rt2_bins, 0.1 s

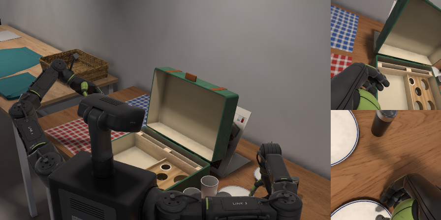R 468 -370 36, -9 57 -82, 12 -81 -58, 22, tips 15 28 124, 21 65 125, 4 65 126, -13 66 122, -28 68 109. L 483 357 275, -44 -77 -47, -88 26 40, 50, tips 15 -14 124, 21 -79 126, 4 -80 125, -12 -80 122, -27 -82 109. Base. Camera -748 -580 1021, 80 39 -46, 45 -89 1

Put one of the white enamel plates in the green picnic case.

0 128 128 126 128 128 128 197 128 128 128 128 128 128 128 128 128 128 128 128 128 128 128 128 128 128 128 128 128 121 128 128 128 128 128 128 128 128 128 128 128 128 128 128 128 128 128 128
